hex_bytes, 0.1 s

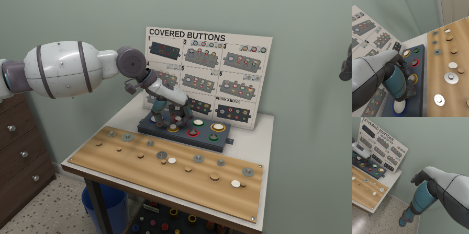R 272 160 306, 0 100 0, 34 0 94, 119, tips 21 -14 152, 30 130 154, 6 130 155. L -10 461 639, 2 100 0, -99 2 -11, 6, tips 24 -38 134, 27 -73 136, 9 -55 81. Camera 486, 0 55 83, 100 1 0

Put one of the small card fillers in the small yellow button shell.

800800800800800800000800800800800800800800800800800800800800800800FFF800800800800800800800800800
